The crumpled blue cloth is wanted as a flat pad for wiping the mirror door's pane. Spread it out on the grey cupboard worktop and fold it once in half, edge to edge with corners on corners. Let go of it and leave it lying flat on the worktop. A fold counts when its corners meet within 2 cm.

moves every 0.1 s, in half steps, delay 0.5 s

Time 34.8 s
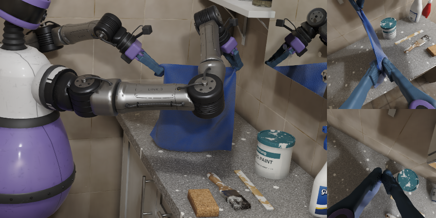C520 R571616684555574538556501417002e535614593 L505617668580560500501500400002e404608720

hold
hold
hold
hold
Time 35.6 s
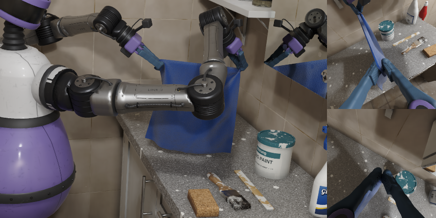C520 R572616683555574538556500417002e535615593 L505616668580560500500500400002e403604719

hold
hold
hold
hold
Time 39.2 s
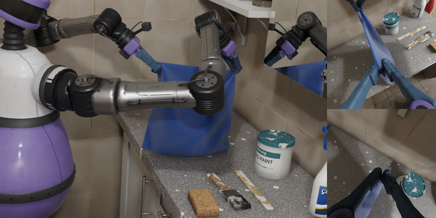C520 R567625698553576536556500417002e536613603 L501624683575566502504499400002e399609726

R486572565497498504500 L486574567498492514500
R486574565497500504500 L486574565498492514500
R486574565497500504500 L486574567498492514500
R486572565497500504500 L484574566498492514500
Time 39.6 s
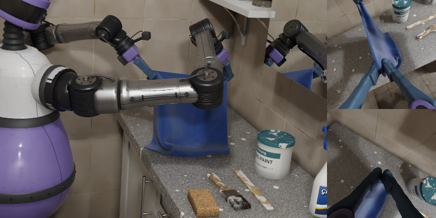C520 R564638713551579534556500417002e537615615 L498638698568573505510498400002e393615733

R486572565499500504500 L484574564498492514500
R486572565499500504500 L486574567500492512500
R486572565497498504500 L486572567500492512500
R486572567497498504500e470520572 L486572567498492514500
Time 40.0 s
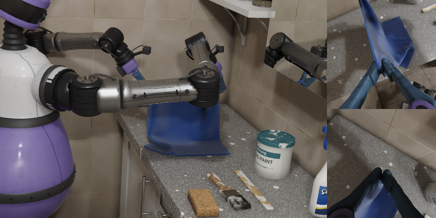C520 R561653725549581533556500417002e535619628 L495652710561579507515498401002e389622737

R486568565497500504500 L486570565498492514500
R487558559499500504500 L487560559498494512500
R488550551499500504500 L488550553498494510500
R490540549 L488540549501494508500
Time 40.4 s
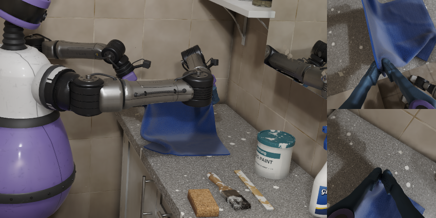C520 R557671742545584531556500417002e531625643 L491671727551586510521498402002e385629739

R490536549500498502500 L489538547501496508500
R491532545498498502500 L489534545499496508500
R492528539498500502500 L492530539499496506500
R494516523 L494518523
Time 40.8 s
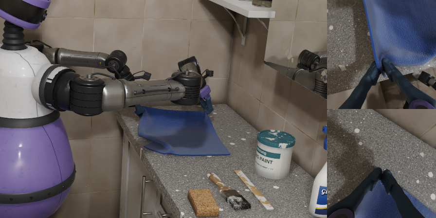C520 R555682753543585529556500417002e522630657 L488682738543590510526498403002e384634739

hold
hold
hold
hold
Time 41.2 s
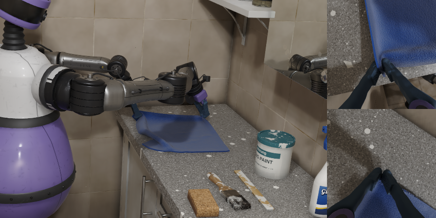C520 R552690763541587528556500417002e511634670 L486691749538592511529499404002e385637739

L500500500500498500500
R500500500500500500532 L500498500500498500532
R499500504 L500498502
R497500506 L499500506
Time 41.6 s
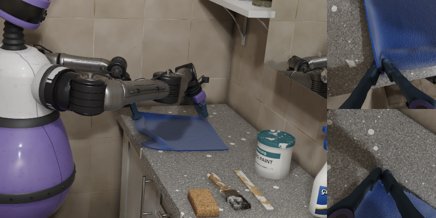C520 R552690763542586528556500417002e510634671 L486691749538592511529500404002e385637739

R497500508 L498500510
R498498510 L498498510
R499474508500502500500 L499478506500506500500
R500444502500508502500 L500452502500512498500
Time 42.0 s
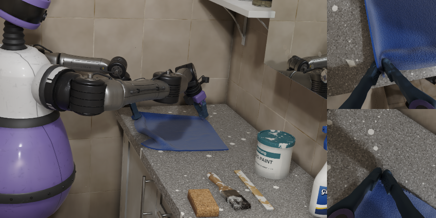C520 R552690764541586528556500417009e509634671 L485691749538592511529500404027e385637739

R504430474500512502500 L505436483501518496500
R509434441500514502500 L510432461501522496500
R518454412499514504500 L516448436501524496500
R518472400497514504500 L521466416499524496500
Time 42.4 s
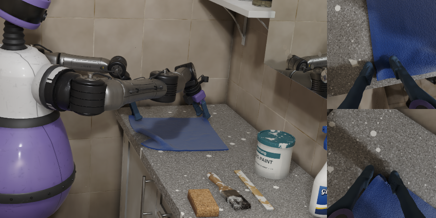C520 R552688765542587528556500417034e507633673 L485689751538592510528500404034e384636739

R517484393497514504500 L522480408499522496500
R517490391497514504500 L523486406501522496500
R520498388497514504500 L523494404501522496500
R519504390497514504500 L523502404499524494500
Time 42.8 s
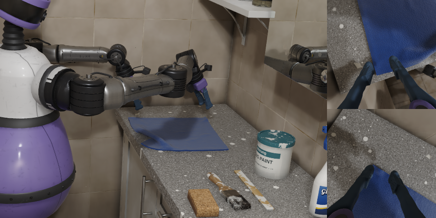C520 R554675755543587524547501412034e519626662 L487675743542591505513499401034e384631740

R519512392497514504500 L520510408499524494500
R517520393497512504503 L520516410499522496500
R517524393497512504503 L520520410499520496500
R516526397497514504503 L520522414499520496500
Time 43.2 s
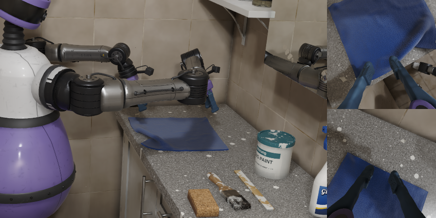C520 R558672731543588519538501408034e531625641 L493672722545589498496500400034e389630737

R513524415497512504500 L517520432501516496500
R510518437498508502500 L512516451500512498500
R505510466498504502500 L506508473
R502504488 L502502490
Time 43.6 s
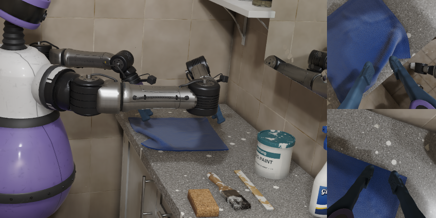C520 R562676705543589514528501404037e537626620 L498676700547587488477500403034e395633731

hold
hold
hold
hold
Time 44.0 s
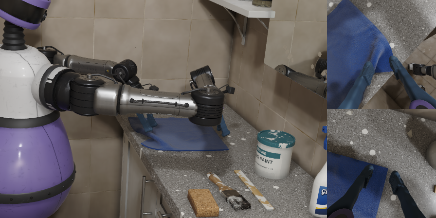C520 R564679694543590510523500403037e537627608 L500679690547587485470500405034e399635727

R497522506 L496522497500504500500
R496544512e500506512 L493544495500508500500
R498548512 L495548495
R501538506 L498540498
R500536502 L498536498
